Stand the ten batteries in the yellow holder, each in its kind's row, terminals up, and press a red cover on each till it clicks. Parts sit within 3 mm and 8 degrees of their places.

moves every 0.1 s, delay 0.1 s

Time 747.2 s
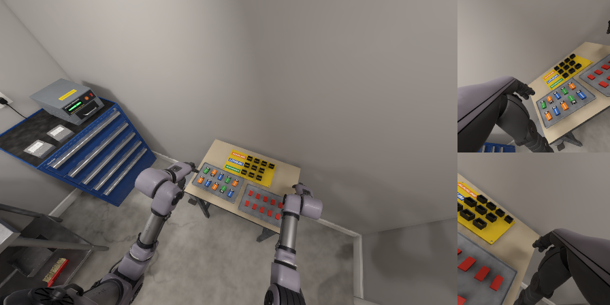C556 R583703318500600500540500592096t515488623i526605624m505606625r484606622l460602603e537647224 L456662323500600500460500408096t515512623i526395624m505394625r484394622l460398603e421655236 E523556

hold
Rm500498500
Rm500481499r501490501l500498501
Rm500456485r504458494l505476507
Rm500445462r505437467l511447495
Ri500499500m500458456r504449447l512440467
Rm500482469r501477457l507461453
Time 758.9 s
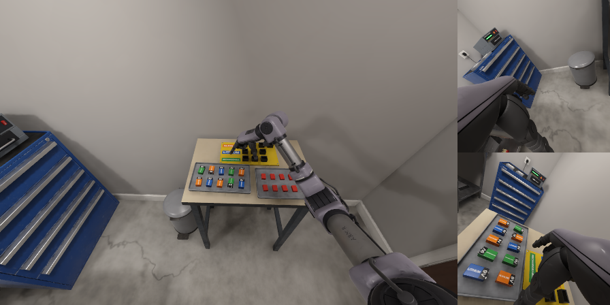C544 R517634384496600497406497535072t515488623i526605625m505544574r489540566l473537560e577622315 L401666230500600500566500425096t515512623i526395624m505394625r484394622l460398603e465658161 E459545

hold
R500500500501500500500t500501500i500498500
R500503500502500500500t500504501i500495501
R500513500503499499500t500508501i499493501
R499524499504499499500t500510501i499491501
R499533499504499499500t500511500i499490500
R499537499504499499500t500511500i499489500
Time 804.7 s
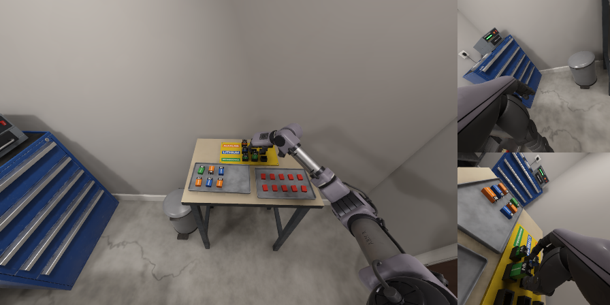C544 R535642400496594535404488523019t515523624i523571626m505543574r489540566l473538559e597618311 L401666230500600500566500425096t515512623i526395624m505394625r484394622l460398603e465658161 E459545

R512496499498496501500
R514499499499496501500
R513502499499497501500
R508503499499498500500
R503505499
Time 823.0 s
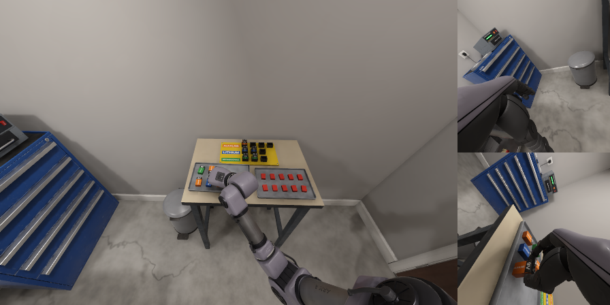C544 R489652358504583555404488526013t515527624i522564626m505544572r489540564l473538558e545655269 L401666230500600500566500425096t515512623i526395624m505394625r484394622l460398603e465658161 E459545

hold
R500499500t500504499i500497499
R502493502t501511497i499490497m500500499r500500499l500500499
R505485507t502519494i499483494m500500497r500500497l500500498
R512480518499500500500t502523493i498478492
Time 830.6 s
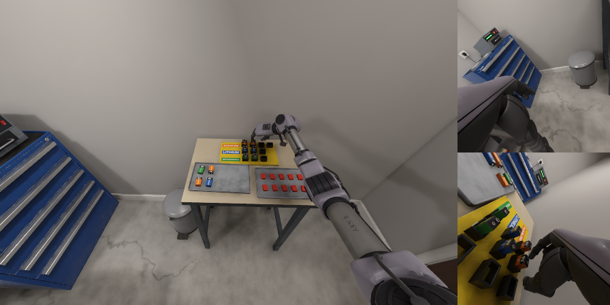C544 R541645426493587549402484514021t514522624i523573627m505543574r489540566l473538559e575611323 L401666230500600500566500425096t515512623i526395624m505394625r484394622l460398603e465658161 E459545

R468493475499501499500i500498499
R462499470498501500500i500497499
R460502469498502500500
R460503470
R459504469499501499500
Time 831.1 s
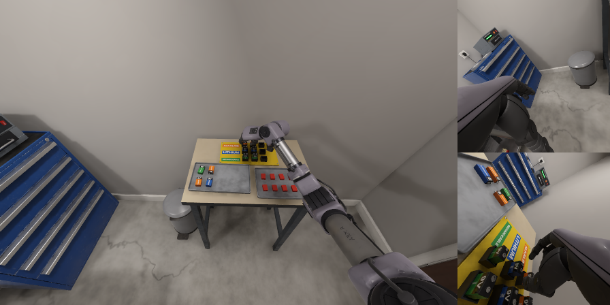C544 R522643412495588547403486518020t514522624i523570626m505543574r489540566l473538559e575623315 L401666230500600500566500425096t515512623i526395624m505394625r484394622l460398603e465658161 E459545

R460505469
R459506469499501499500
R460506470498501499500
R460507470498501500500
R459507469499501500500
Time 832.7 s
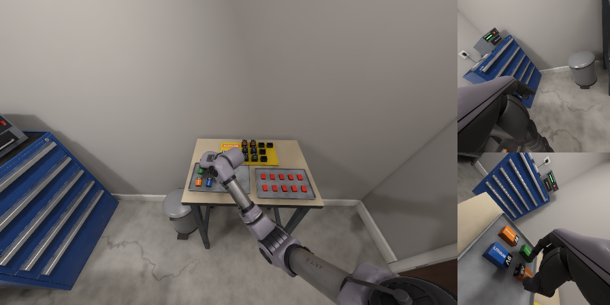C544 R477652378500590543403489523019t514522624i523570626m505543574r489540566l473538559e537644291 L401666230500600500566500425096t515512623i526395624m505394625r484394622l460398603e465658161 E459545

R502511497513500498500
R502514496514500498500
R500513497514500499500
R499510498514500499500
R500507498512500499500i500498500
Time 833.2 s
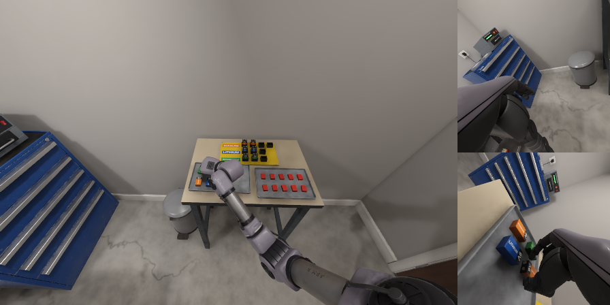C544 R478657377502580560403487521019t514522624i523570626m505543574r489540566l473538559e538649281 L401666230500600500566500425096t515512623i526395624m505394625r484394622l460398603e465658161 E459545

R500503498507500499500t501504500i500495500
hold
Ri500495500
Rt500503501i500495500
Ri500495500
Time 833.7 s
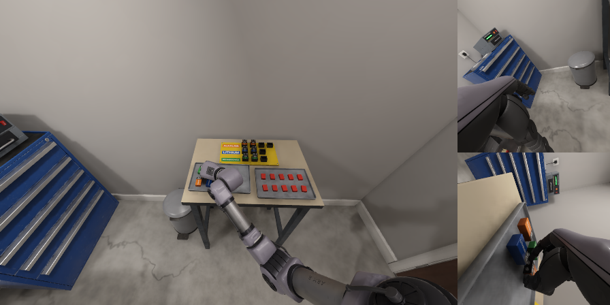C544 R478659377503572569403486519014t515526624i522565626m505543574r489540566l473538559e538651276 L401666230500600500566500425096t515512623i526395624m505394625r484394622l460398603e465658161 E459545

Rt500499500i500499499r500500499
Rm500500499
R500499501t500500499l500500499
R500493502t501503499i500498500r500500499
R500485503t500503500i500497500
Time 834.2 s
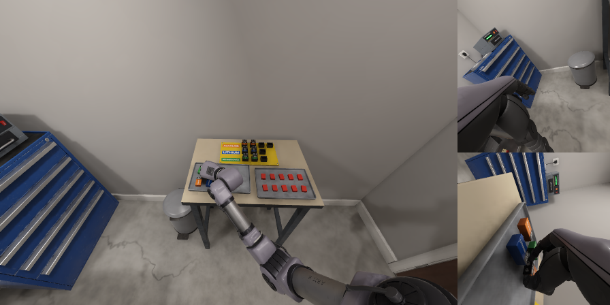C544 R478658377503572569403486519014t515525624i522564625m505543573r489540565l473538559e538651276 L401666230500600500566500425096t515512623i526395624m505394625r484394622l460398603e465658161 E459545

R500482505498500501500t500502500m500500499
R501483508493500501500
R501487511484500501500
R501491512477500502500
R501495512473501503500
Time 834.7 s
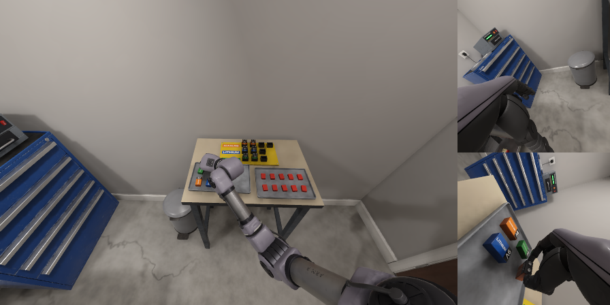C544 R478651381502583556403488521013t515525624i522563626m505543572r489540565l473538558e537644290 L401666230500600500566500425096t515512623i526395624m505394625r484394622l460398603e465658161 E459545

R502499511473500502500
R501502509481500501500
R501504508492500501500
R501505504507500500500
R501504502520500498500
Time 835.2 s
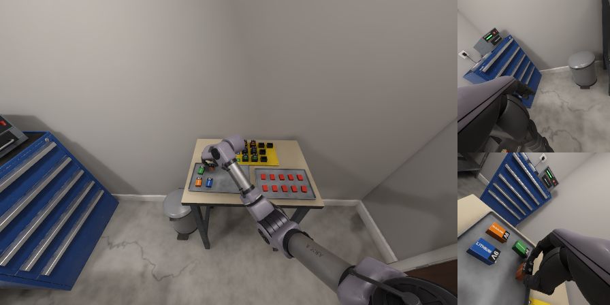C544 R478651384500596526403493525013t515525624i522563625m505543572r489540565l473538558e537635302 L401666230500600500566500425096t515512623i526395624m505394625r484394622l460398603e465658161 E459545

R500504498526500498500
R500503498526500498500
R500501498517500498500
hold
hold
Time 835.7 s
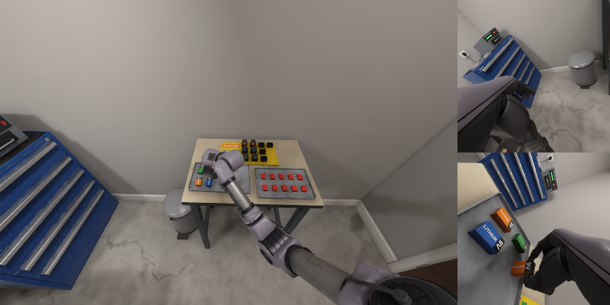C544 R478652386503580559403487521013t514525624i522563626m505543572r489540565l473538558e538644290 L401666230500600500566500425096t515512623i526395624m505394625r484394622l460398603e465658161 E459545

hold
hold
R504492502t501507499i499493498r500500499
R509483506499500500500t502515496i499486495m500500498r500500497l500500498
R521478514497500501500t502523493i498479491m500500497
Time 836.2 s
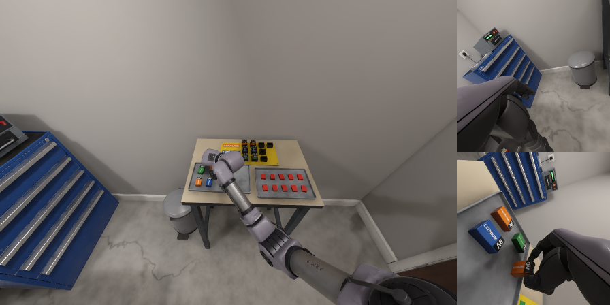C544 R479651386503580560403488521012t515525624i522563625m505543572r489540565l473538558e538644290 L401666230500600500566500425096t515512623i526395624m505394625r484394622l460398603e465658161 E459545

R533478521496499501500t503523493i498478491m500500497r500500497l500500498
R542481526495499501500m500500497r500500497l500500498
R546485528495500501500m500500497l500500498
R546488529495500501500m500500497r500501497l500500498
R546490529495499502500m500500497r500501497l500501498
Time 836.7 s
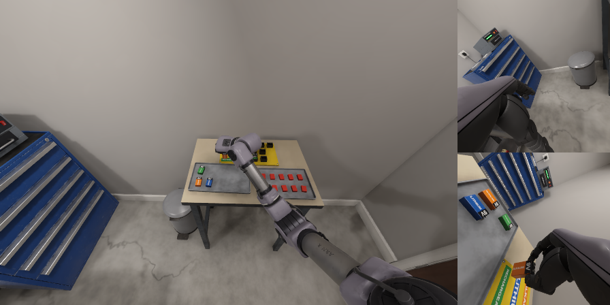C544 R497641397501584555403488521010t513527624i522561625m505543568r489540560l473538555e554637304 L401666230500600500566500425096t515512623i526395624m505394625r484394622l460398603e464658161 E459545

R547492529495499502500
R548493528496500501500t506523493m500501498r500501498l500501498
R547494528496500501500
R545496528496500501500
R546497529496499501500m500501499r500501499l500501499
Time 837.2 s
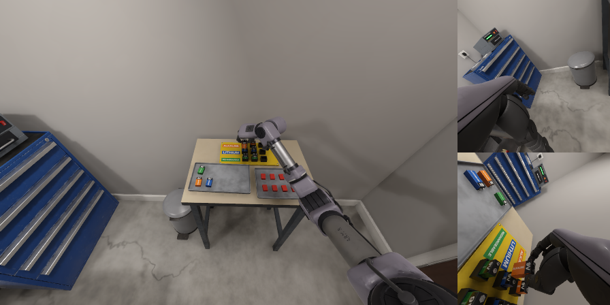C544 R522637412499588547403487522010t513527624i522561625m505544564r488542556l473539552e574623316 L401666230500600500566500425096t515512623i526395624m505394625r484394622l460398603e465658161 E459545

R546500529495499501500
R542506527495500501500
R534512522496500501500
R522516513497500500500
R510516505
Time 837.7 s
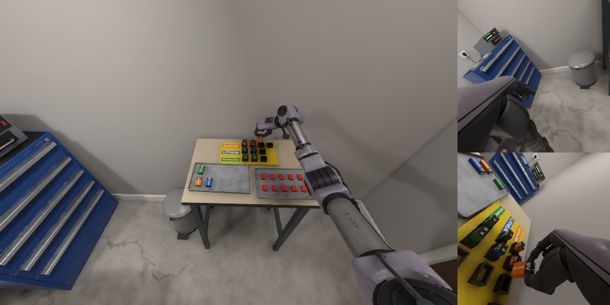C544 R546639427495592539403486521011t513527624i522561625m505545563r488543555l472540551e573605325 L401666230500600500566500425096t515512623i526395624m505394625r484394622l460398603e465658161 E459545

R503511501
R500504500
hold
hold
R500504501502501500500
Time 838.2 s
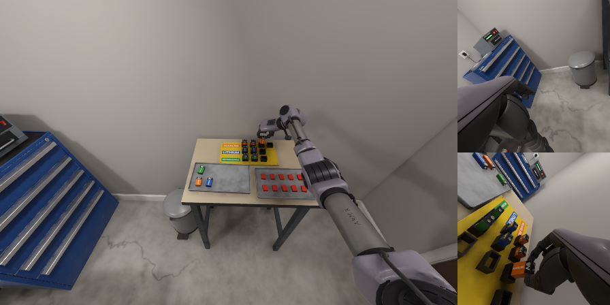C544 R548643428496592538403487522011t513527624i522561625m505545563r488543555l472540551e571602327 L401666230500600500566500425096t515512623i526395624m505394625r484394622l460398603e465658161 E459545

R500507502505501500500
R500507502t506523493
R500505503502500500500
R500503502503500500500
R500503498506500500500
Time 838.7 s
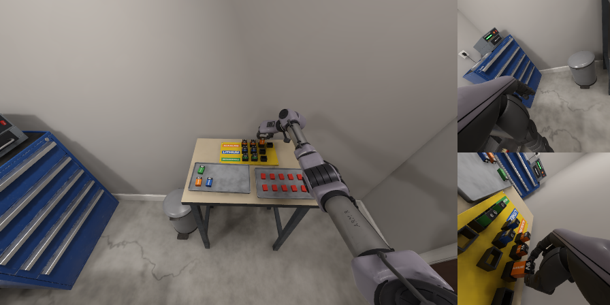C544 R548646429496590542403486522011t514527624i522561625m505545563r488543555l472540551e572604326 L401666230500600500566500425096t515512623i526395624m505394625r484394622l460398603e465658161 E459545

R501504495507500500500
R500505494506500500500
R499506496504500500500
R499507497
R500507498
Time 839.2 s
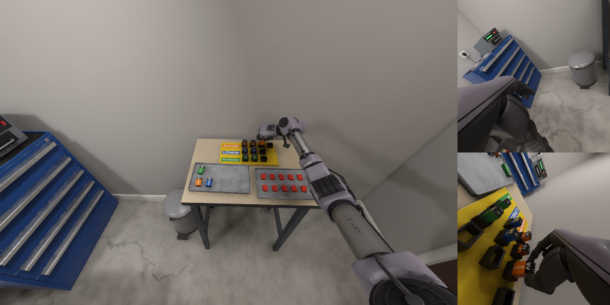C544 R548647428497586552403484520011t514527624i522561625m505545563r488543555l472540551e580613320 L401666230500600500566500425096t515512623i526395624m505394625r484394622l460398603e465658161 E459545

hold
Rt507522493
hold
Rt506517495i499483493
Rt502506499i500494498
Rt500499500i500501500
hold
Rt500499500
